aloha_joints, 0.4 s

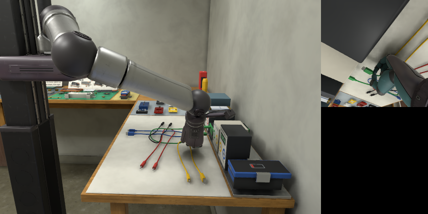R joints 60 105 69 78 120 -57 -82, 548 -5 46, 7 96 -28, -5 -28 -96, 0, tips 18 37 106, 19 52 108, 7 45 62, -10 43 56, -22 41 51. Torso joints 851. Base. Camera 439 -809 377, -3 96 -27, 100 3 0
[1.052, 1.833, 1.198, 1.355, 2.086, -0.991, -1.439, 0.00, 0.018, 0.037, 0.106, 0.019, 0.052, 0.108, 0.007, 0.045, 0.062, -0.010, 0.043, 0.056, -0.022, 0.041, 0.051, 0.851, 0.000, 0.000, 0.000]

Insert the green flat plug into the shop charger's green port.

[1.009, 1.870, 1.241, 1.252, 2.131, -1.052, -1.516, 0.00, 0.019, 0.047, 0.101, 0.021, 0.043, 0.103, 0.007, 0.045, 0.062, -0.010, 0.044, 0.055, -0.021, 0.041, 0.051, 0.851, 0.000, 0.000, 0.000]
